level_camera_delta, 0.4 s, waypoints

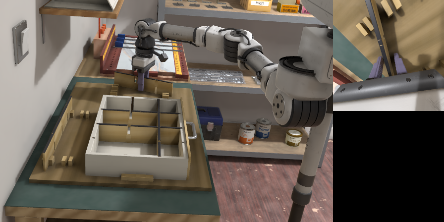R -49 570 1486, 0 100 0, -35 0 -94, 30. Base. Camera 602, 3 41 91, 100 -7 0

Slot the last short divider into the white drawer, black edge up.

R500500501500500500470 B500500500
